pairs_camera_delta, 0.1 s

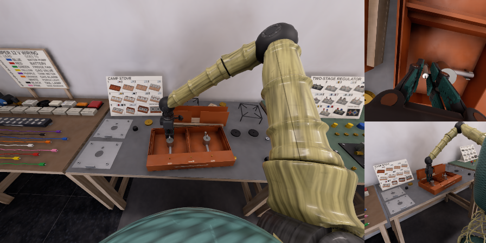R -78 83 845, 0 73 68, -4 68 -73, 18. Base. Head -18 43. Camera 693, 0 -74 -68

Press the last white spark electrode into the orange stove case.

position x=+0 y=+0 z=+0 rotation rx=+0.0 ry=+0.1 rz=+0.0 grip=+1 | base forward=+0 left=+0 turn_left=+0.0
